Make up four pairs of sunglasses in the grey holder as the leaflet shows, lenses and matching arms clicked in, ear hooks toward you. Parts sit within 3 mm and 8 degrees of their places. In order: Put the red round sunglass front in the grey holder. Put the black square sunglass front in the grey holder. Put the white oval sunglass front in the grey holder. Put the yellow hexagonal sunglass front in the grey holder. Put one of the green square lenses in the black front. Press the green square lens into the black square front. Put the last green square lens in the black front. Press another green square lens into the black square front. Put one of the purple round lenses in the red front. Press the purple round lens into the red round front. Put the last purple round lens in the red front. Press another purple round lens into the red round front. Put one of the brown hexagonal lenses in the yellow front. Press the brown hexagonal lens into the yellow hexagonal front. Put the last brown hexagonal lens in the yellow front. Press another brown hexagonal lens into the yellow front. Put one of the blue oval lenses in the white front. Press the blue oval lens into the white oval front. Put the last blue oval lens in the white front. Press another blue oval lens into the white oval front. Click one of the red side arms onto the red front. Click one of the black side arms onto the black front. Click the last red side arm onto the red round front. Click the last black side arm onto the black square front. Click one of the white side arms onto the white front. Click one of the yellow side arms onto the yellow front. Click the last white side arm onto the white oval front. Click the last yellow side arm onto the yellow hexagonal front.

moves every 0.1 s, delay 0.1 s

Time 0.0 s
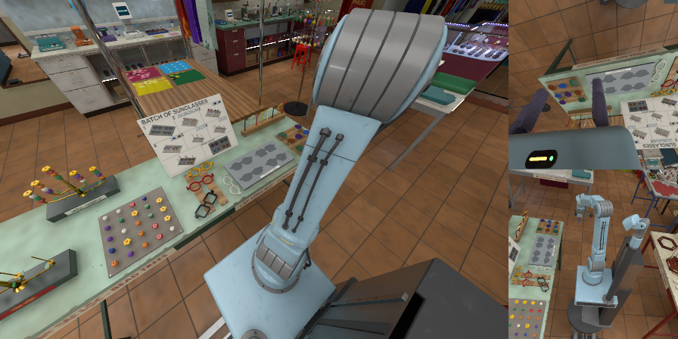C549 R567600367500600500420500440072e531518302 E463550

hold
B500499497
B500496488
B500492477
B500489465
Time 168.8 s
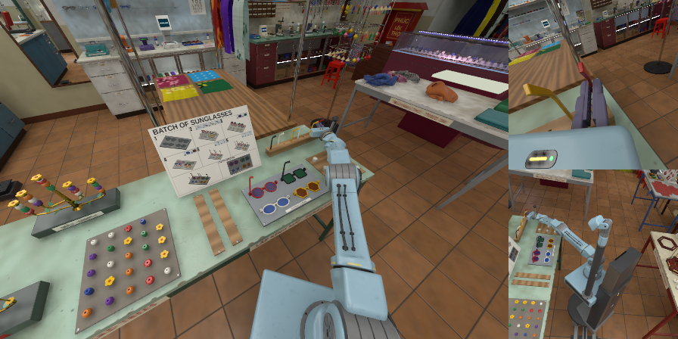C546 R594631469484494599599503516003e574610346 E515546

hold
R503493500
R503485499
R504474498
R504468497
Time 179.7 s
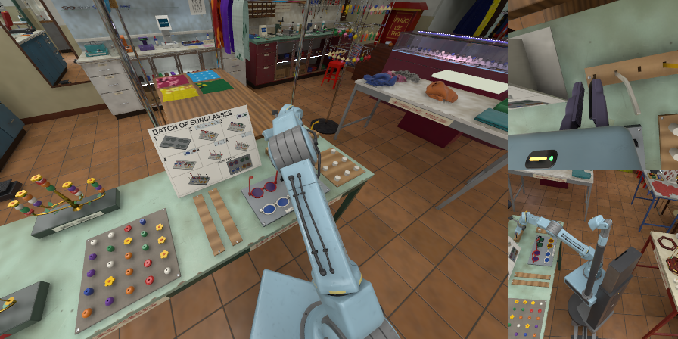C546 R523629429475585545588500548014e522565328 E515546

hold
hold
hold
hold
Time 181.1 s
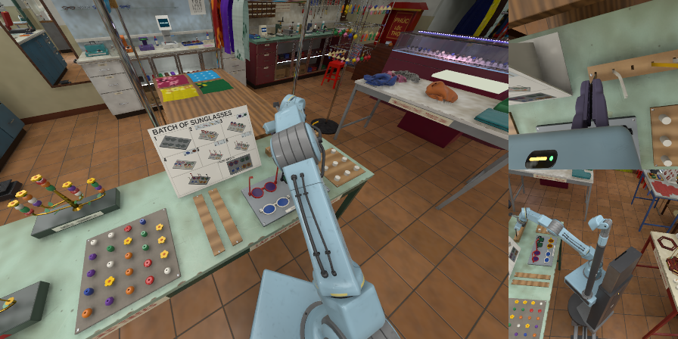C546 R524617428475585546588500548003e523559325 E515546

R518493474
R529500468499500500500
R539506466498501499500
R546510464497501499500
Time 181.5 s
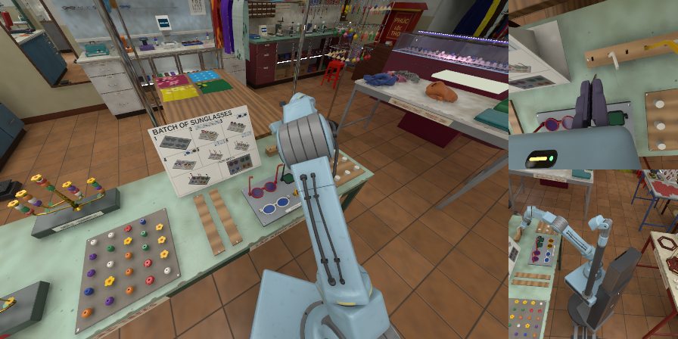C546 R534615416475586545588500548003e527548316 E515546

R548511464
R549512465498500499500
R548512465497501498500
R537510472e514492493
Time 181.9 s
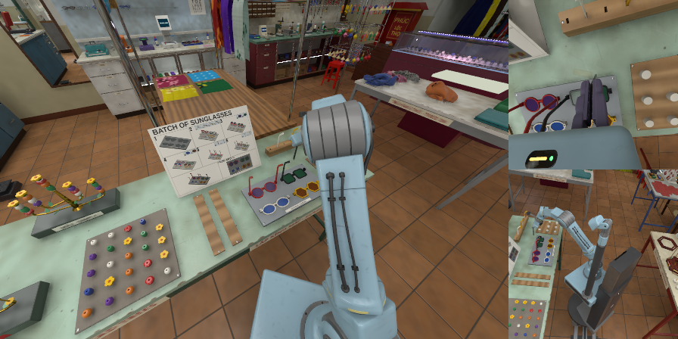C546 R552619403476587543588500548003e535542311 E515546

R524506482e508496497
R511503493e504498499
R504500498
hold
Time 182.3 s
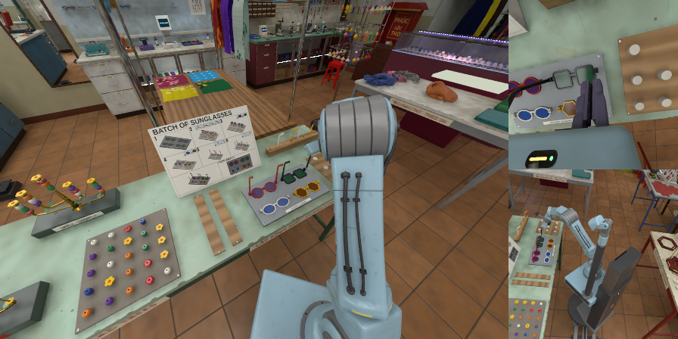C546 R564622394478588542588500547003e540539309 E515546

hold
hold
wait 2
R498501504
R495502507
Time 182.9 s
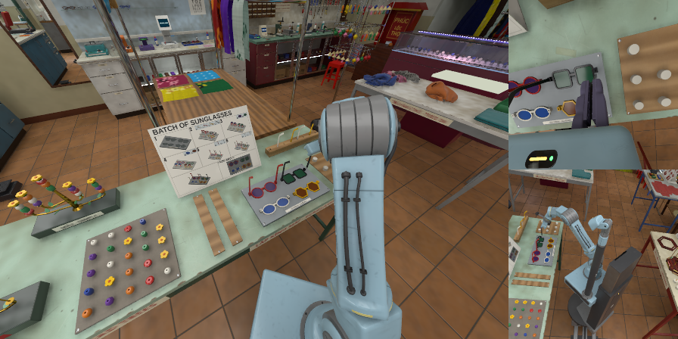C546 R564622394478588542588500547003e539539310 E515546

R495505506
R497507504
R499508502
R500506500
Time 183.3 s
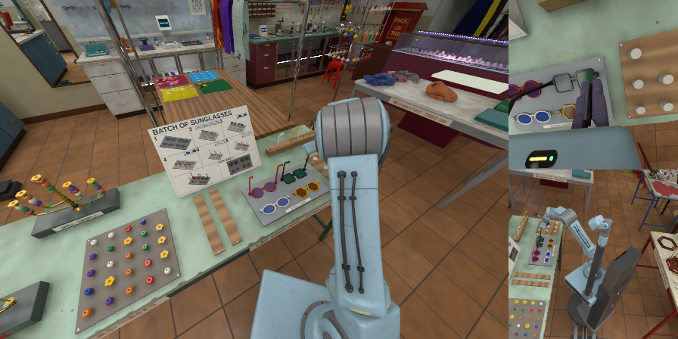C546 R562624396478588542588500547003e539541312 E515546

R501503499
hold
R500503500
hold
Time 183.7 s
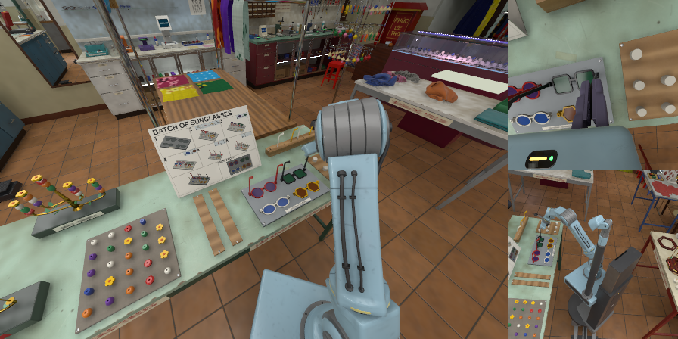C546 R562625397478588542588500547003e539541312 E515546

hold
R500502500
hold
R499501501
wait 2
R499501499
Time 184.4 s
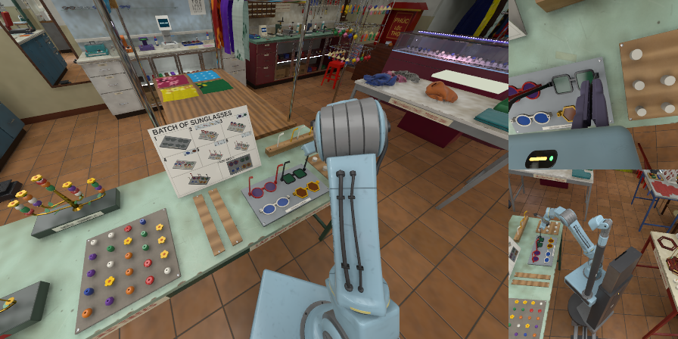C546 R562625397478588542588500547003e539541312 E515546

R499501498
R500501498
R501501499
R502501499
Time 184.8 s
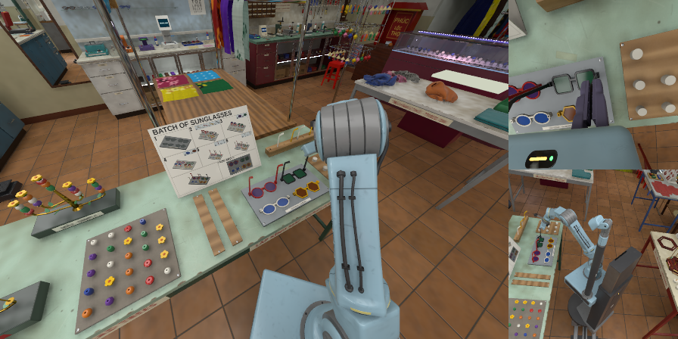C546 R562625396478588542588500547003e539541311 E515546

R502500501
R502500502
R501500502
R499500502
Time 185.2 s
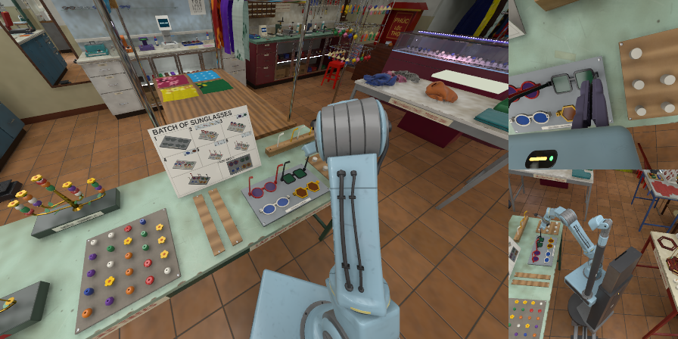C546 R562625396478588542588500547003e539541312 E515546

R498500502
R498500501
R499500499
R500500498
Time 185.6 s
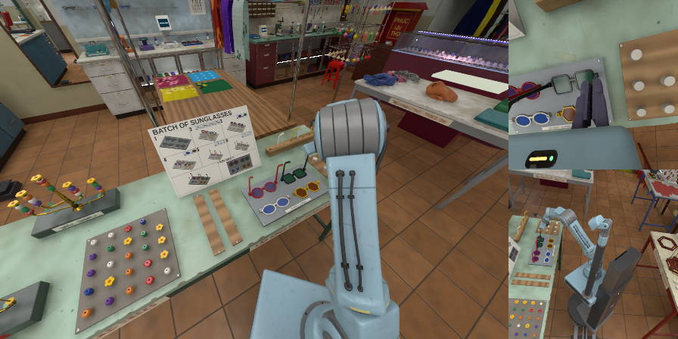C546 R562625397478588542588500547003e539541312 E515546

R501501499
hold
R500501500
R499501500
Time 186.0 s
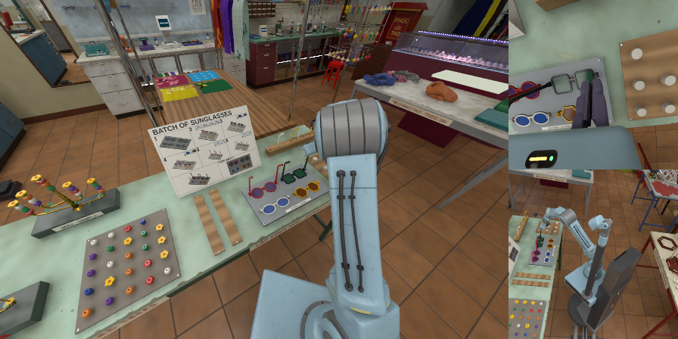C546 R562625396478588542588500547003e539541312 E515546

hold
hold
hold
R500504500
R500508501
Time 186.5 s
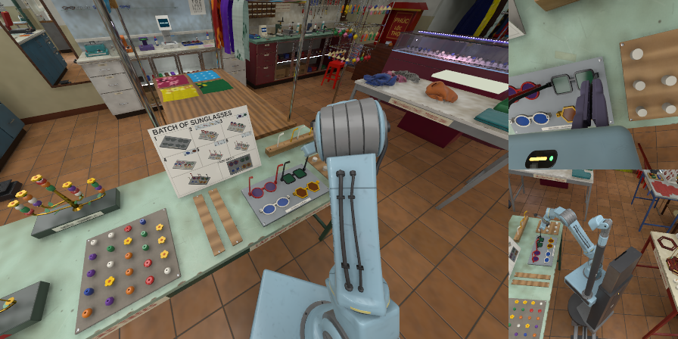C546 R562626397478588542588500547003e539541312 E515546

R500509501
R499512502
R499512502
hold
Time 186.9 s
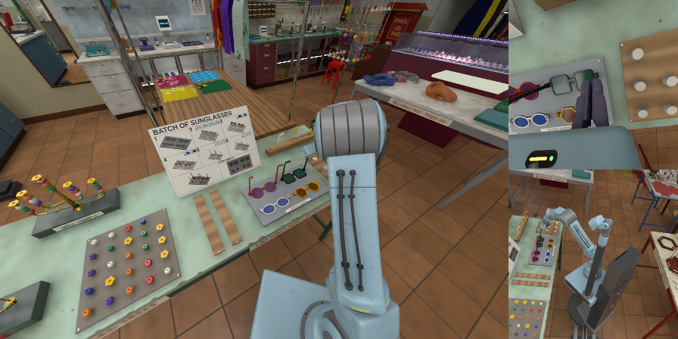C546 R562627397478588542588500547003e539542313 E515546

hold
R499506500
R499501500
R500500500
R500500500499500500513
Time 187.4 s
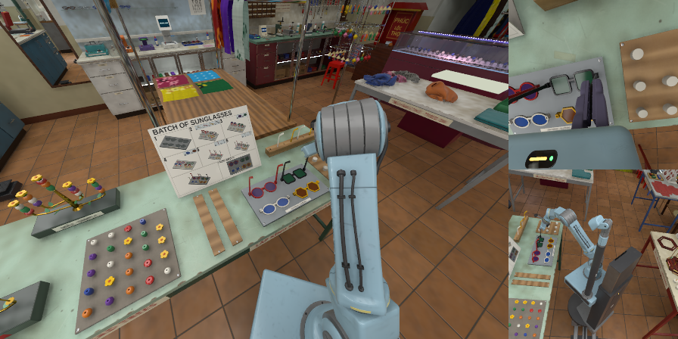C546 R562626396478588542588500547003e539541312 E515546

hold
hold
hold
hold
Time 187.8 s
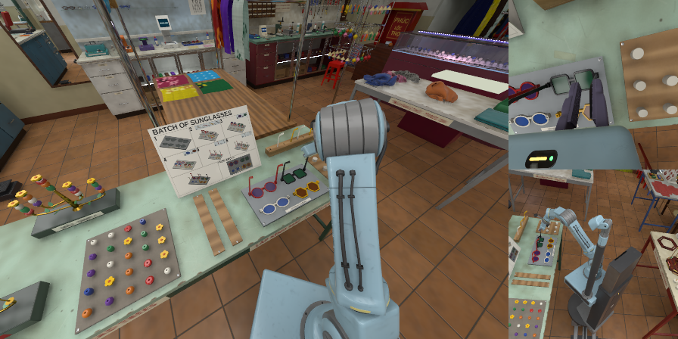C546 R562626396478588541588500547019e539542312 E515546

hold
R502500500
R505497500
R507486496
R507476492
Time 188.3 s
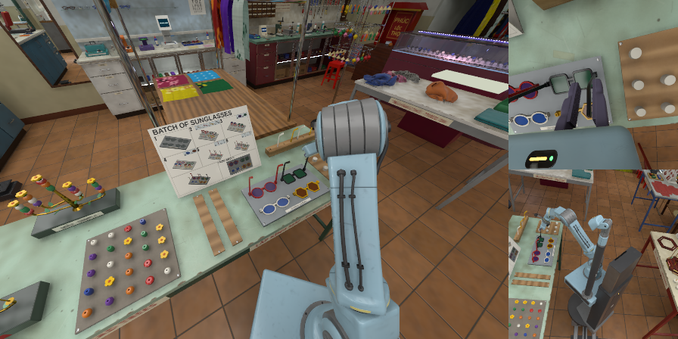C546 R564624396478588541588500547019e540541311 E515546

R499475499500500499500
R489481512499500499500
R474491530498499499500
R466498543497499499495
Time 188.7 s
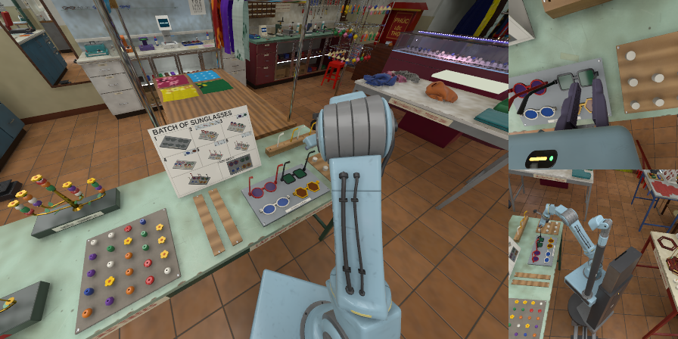C546 R559615401478589540588500547019e537541312 E515546

R460502550497500498500
R461502549497500498500
R464501545498499499500
R469502541499499499500
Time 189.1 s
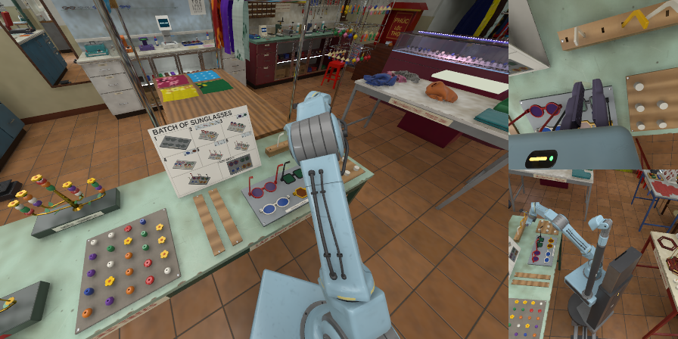C546 R544616420480591536588500548014e531553322 E515546

R478501528499500499500
R487501515
R496499505
R500500502
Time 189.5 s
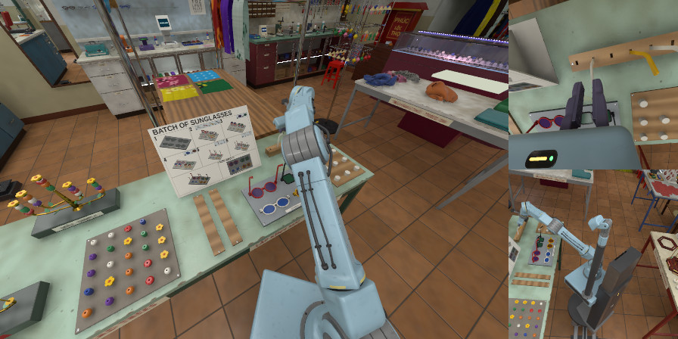C546 R536616430481592534588500548014e530567332 E515546

hold
hold
hold
R499504502
R498510504
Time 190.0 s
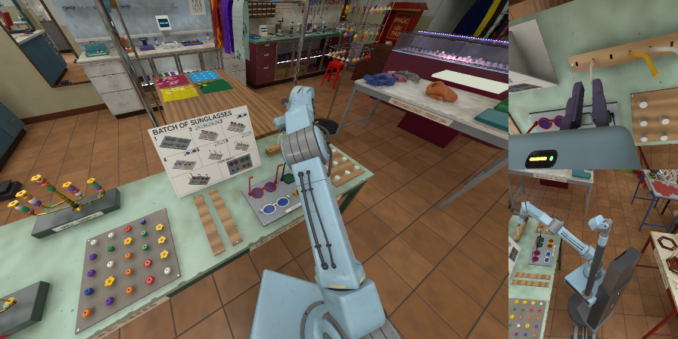C546 R536617430481592535588500548014e531567332 E515546

R497518507
R496522509
R495522508
R496517506
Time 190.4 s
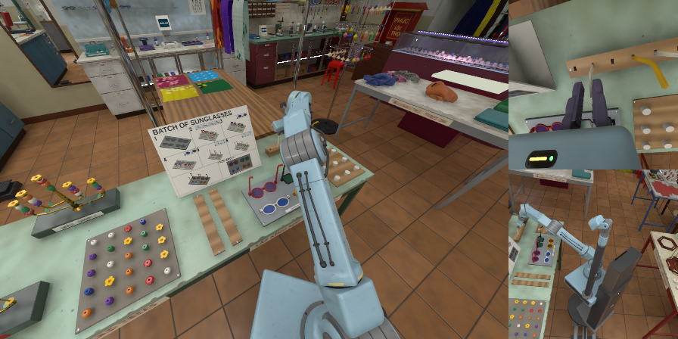C546 R535625433481592534588500548014e530573336 E515546

R497511504
R499507503
R499504501
hold
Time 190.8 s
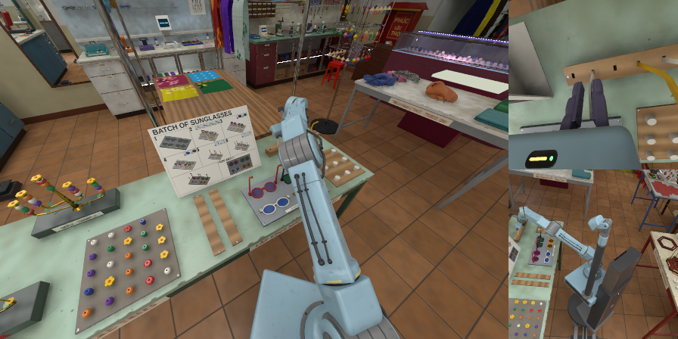C546 R534629435481592534588500548014e530575337 E515546

R500500500
hold
R500500500500500500486
hold
hold
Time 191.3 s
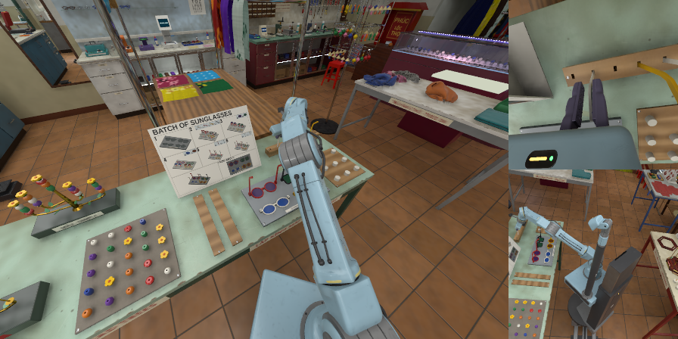C546 R534629435481592534588500548011e530575337 E515546

hold
hold
hold
hold
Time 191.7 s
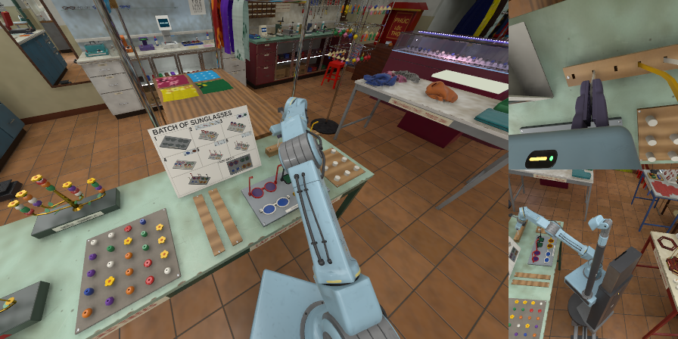C546 R534629435481592534588500548003e530575337 E515546

hold
R501493500
R501485500
R502479499
R502476499
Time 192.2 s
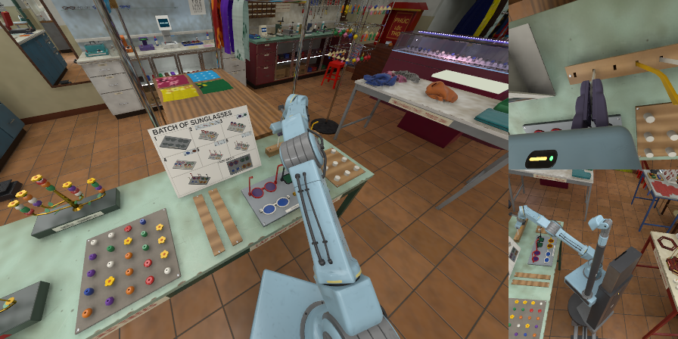C546 R534624435481592534588500548003e531574336 E515546

R502477497
R503479493
R507486483
R509491473
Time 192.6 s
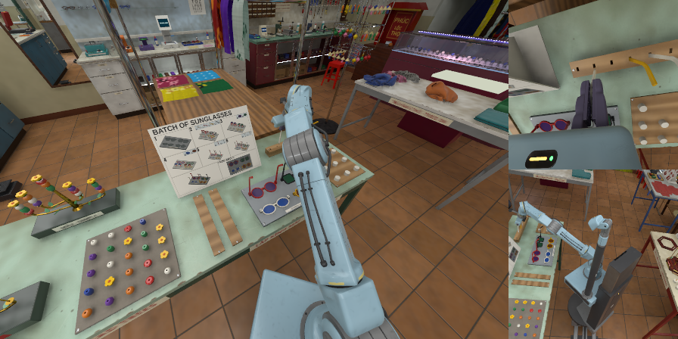C546 R536615431481592535588500548003e531567333 E515546

R499496462e481463470
R486501456499500500500e475464464
R475504450498500499500e473465460
R471505448e475467458
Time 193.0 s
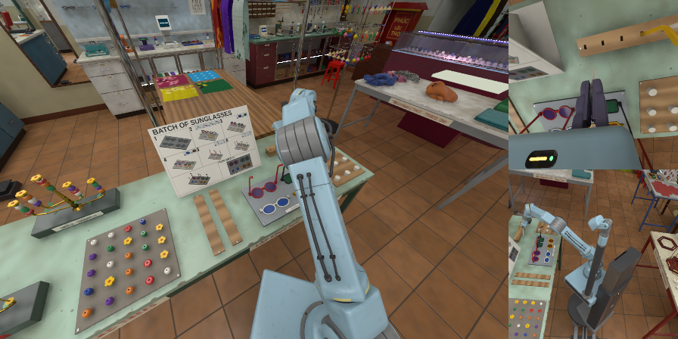C546 R531615413481592534588500548003e522551318 E515546

R468505446498500499500e477470456
R468505446e481474456
R471505446
R475505446498500499500
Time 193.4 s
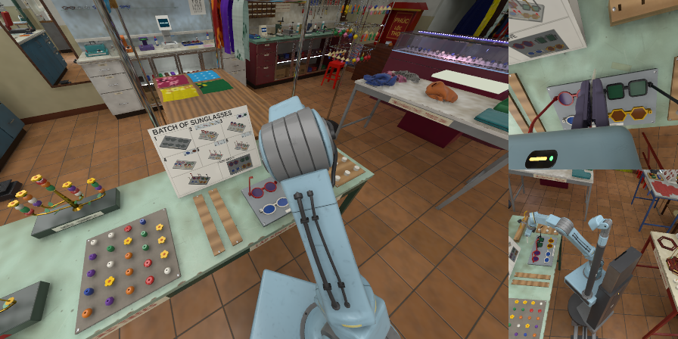C546 R519617392482593533588500548003e515541303 E515546

R481505443
R487505440
R492505439499500499500
R492505439498500499500
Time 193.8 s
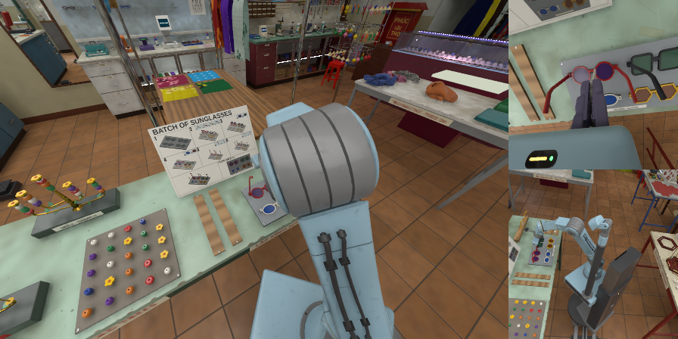C546 R512619364483593532588500548003e516529278 E515546

R492505440
R494505444
R495504455499500500500
R496503470
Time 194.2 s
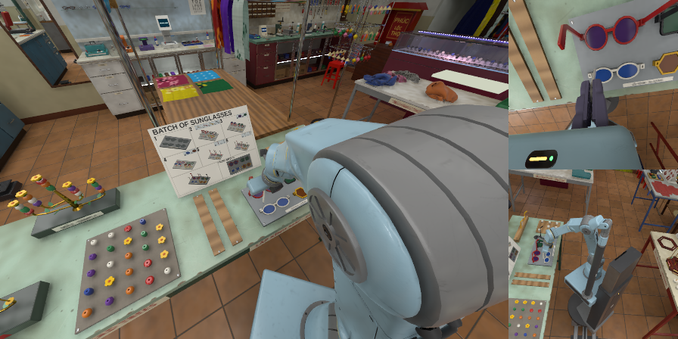C546 R509621340483594530588500548003e525522262 E515546

R497502485499500499500
R499500494
hold
hold
